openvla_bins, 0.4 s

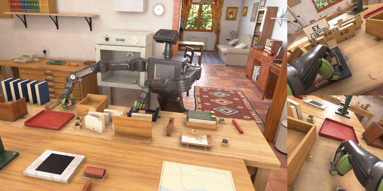R -520 85 1502, 24 96 16, -40 25 -88, 23, tips 17 20 107, 17 73 107, 6 44 64, -9 42 57, -21 41 52. L -60 104 1462, -36 91 20, 18 -14 97, 24, tips 17 -20 106, 16 -73 108, 6 -45 63, -10 -43 56, -22 -42 51. Base. Camera 643, 3 -93 -36

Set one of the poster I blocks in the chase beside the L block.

130 119 124 128 128 128 23 128 128 128 128 128 128 128 129 128 127 129 127 128 128 128 128 128 128 128 128 128 23 128 131 129 127 125 129 128 128 128 128 128 128 128 128 128 128 128 128
